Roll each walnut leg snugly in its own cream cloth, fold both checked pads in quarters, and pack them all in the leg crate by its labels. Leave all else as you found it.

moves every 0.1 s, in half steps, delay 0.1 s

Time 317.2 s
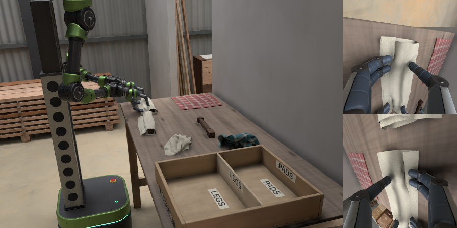C521 R449664719560579513423562483036t500473645i512526647m488526647e366610633 L440664760560579513577438517036t500527645i512474647m488474647e320609790

hold
L500500500
hold
Li500499500
hold
Ri500501499 L500502500
R498502499
R498504499 L498502499
R496504499 L496504499
R494504498i500500501 L494504500
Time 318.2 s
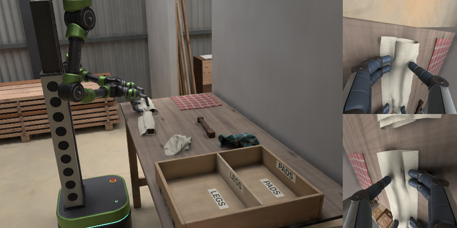C521 R449664719560579513423562483035t500473645i512526646m488525646e366610633 L440664760560579513577438517035t500527645i512475646m488474646e320609790

R488502497499500502500i500501501m500502500 L488504497499500502500
R484502496 L484502498
R480502496499500504500 L480502496499500504500i500497501
R480504496499500508500i500503501m500503501 L481502494499500508500m500497501
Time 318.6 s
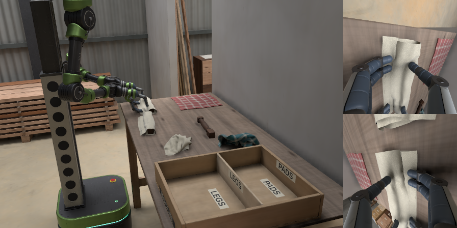C521 R447664719560579513423561483034t500473645i512524646m488524646e367609632 L439664760560579513577439517034t500527645i512476646m488476646e320609791

R481504494497500512500m500504501 L481504494497500512500i500496501
R481504494496500516500i500504501 L481504494498500516500m500496501
R485504494496500516500 L484504496497500514500
R491504496i500504501m500504501 L490504498498500510500i500495501
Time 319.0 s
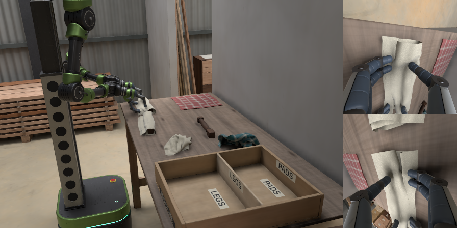C521 R444665718555583512419556483037t500471645i512525646m488525646e367609631 L435665759554583512581444518034t500527645i512476646m488476646e319608793

Rt500503500i500504501 Lm500495501
Rt500504499i500498500m500499500 Li500495501
Rt500508498i500495499m500495499 Li500495501m500495501
Rt500509498i500494499 Li500494501m500495501
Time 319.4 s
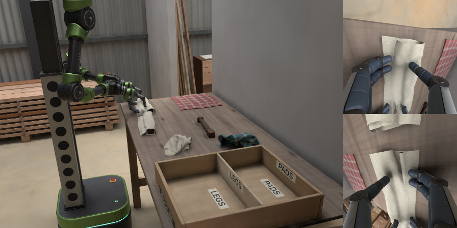C521 R443665718552585511417553482039t500470646i512525647m488526646e367609631 L435665759552585511583447518036t500528645i512475646m488475646e319608792

Rt500510498m500495499 Lm500495501
Rt500502501i500504501m500503501 Lm500495501
Rt500502501
Lt500499501m500495501
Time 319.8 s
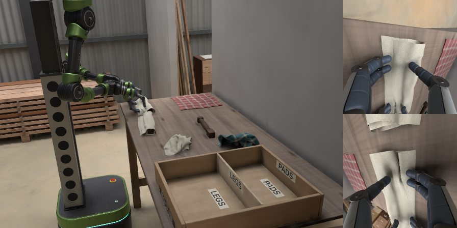C521 R443664718552584512417554482035t500471646i512523646m488523646e367609631 L435665758552585511583447518036t500527645i512474646m488474646e319608792

Rt500504500i500502500
Rt500505499
Rt500506499 Li500495502
Rt500507499 Lt500500499
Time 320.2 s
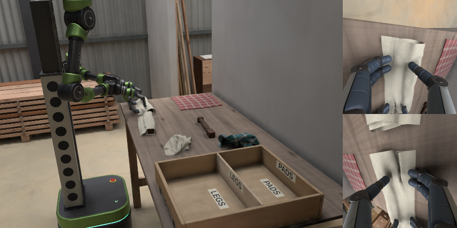C521 R443665718552584512417554482039t500469646i512525647m488525647e367609630 L435665758552585511583447518036t500527646i512474646m488474646e319608792

R498504499500500500500t500507499 L497504501501500498500
R498504499501500496500t500508499 L497504501501500496500
R498504499500500494500 L496504500501500492500i500494501
R496502499501500492500t500506499 L494504500502500490500
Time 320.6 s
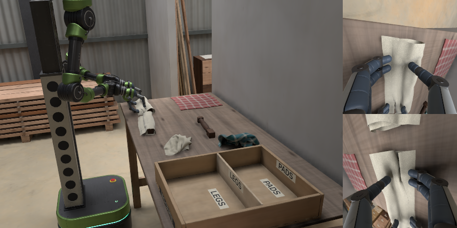C521 R443664718554583512418555483036t500473646i512526647m488525647e367609630 L434664758553584512582446518036t500527645i512474647m488474647e319608793

R494502498502500490500 L492504499503500488500
R490502498503500488500 L490504498503500488500
R488500497503500488500t500498500m500501500 L488504497503500486500
R482500497502500490500t500496500 L482504497
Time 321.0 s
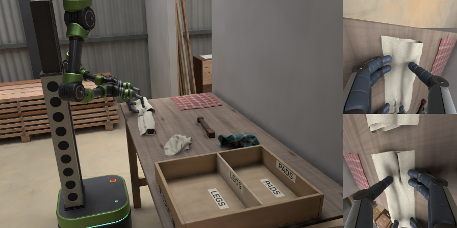C521 R442665717559580513422560483030t500477645i512525646m488525647e369608629 L433664758559580513578440517035t500527645i512475647m488474646e319607795

R474500494i500502500m500502500 L474504496
R471502493 L468504494i500493501
R471502493499500502500m500502500 L470504494499502502500m500494502
R474502494499500508500 L474506496498500506500
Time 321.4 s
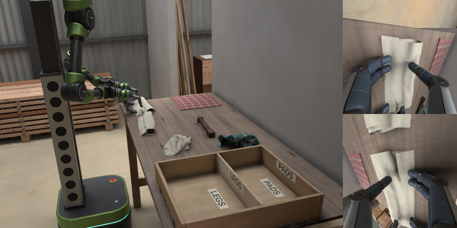C521 R438664716561578513424563484034t500474645i512525646m488525646e372608626 L430664757561578514576437516035t500527645i512475647m488474646e320606800

R480502496497500512500i500503501m500503501 L478506496497500512500
R484502498497500514500 L480506496497500514500m500494501
R486502498497500514500i500504501m500504501 L484506498498500516500
R488502497497500514500 L487506499498500514500i500493501
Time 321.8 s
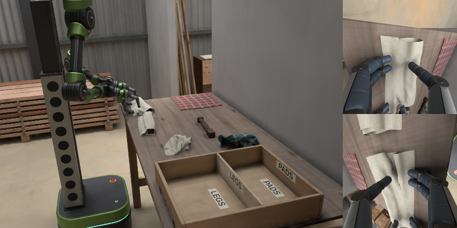C521 R435665716556582512420558483034t500473645i512525646m488525646e374607624 L426664757557581512580442517035t500527645i512474647m488475647e320605803

R493502497497500512500 L490506498497500514500m500493501
R496502499498500510500 L494506500498500510500
R498502499499500508500i500504501 L496506500499500508500
Rm500504501 L497506501500500506500m500493501
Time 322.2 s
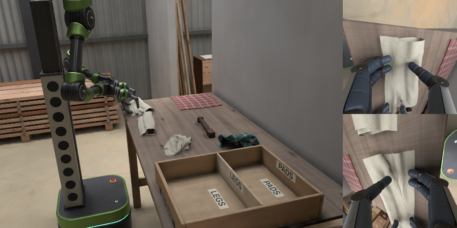C521 R433665715551585511416552482035t500473645i512525646m488525646e373607624 L425665756551585511583448518036t500527645i512474646m488475647e319605802

R500502500499500504500
hold
Lm500492501
Rm500504501
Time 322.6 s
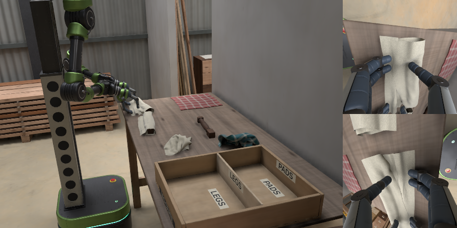C521 R433665716549587511415550482035t500473645i512526646m488526646e372607624 L425665756549586511585450518036t500527645i512474646m488475646e319605801

Ri500504501
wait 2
L497500501500498500500
L496496500499494502500i500493502
Ri500505501 L496496500497492507500
L497498501496494516500
Rm500505501 L497500501494494521500i500496501m500497501
